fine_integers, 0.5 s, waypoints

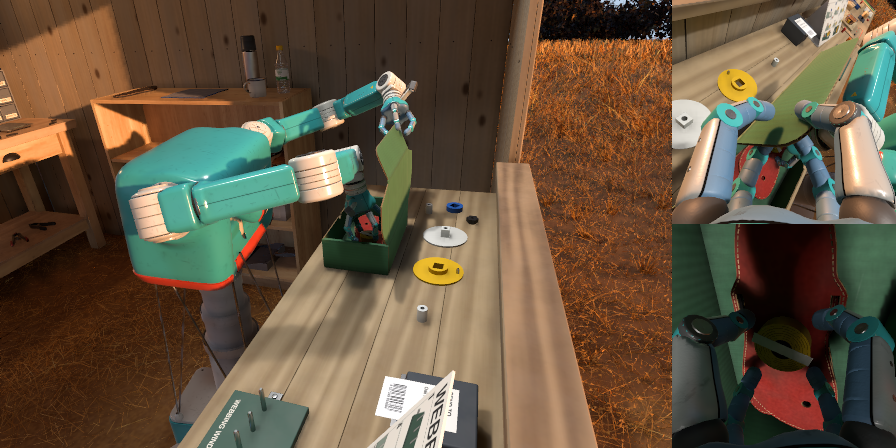R 425 86 844, 22 -2 -97, -59 79 -16, 66, tips 0 -40 123, 39 0 123, 0 40 123, -40 0 123. L 502 200 1094, 15 -89 -43, -14 -45 88, 26, tips 0 22 124, 20 0 123, 0 -18 123, -19 0 123. Base. Camera 540 -960 1401, -17 88 -45, 98 17 -5
42486,8551,84375,-9393,27783,-1415,6616,0,-3996,12304,3932,0,12310,0,3960,12317,-3979,0,12308,50240,20016,109388,20238,-462,2403,2643,0,2153,12353,1963,0,12318,0,-1830,12268,-1946,0,12319,0,0,0

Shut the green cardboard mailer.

42554,8502,84020,-9388,27790,-1455,7018,0,-4020,12307,4436,0,12414,0,4360,12417,-4015,0,12312,49861,20060,107896,19321,-3239,5895,2564,0,1737,12252,1926,0,12329,0,-2130,12368,-1979,0,12331,22,0,0
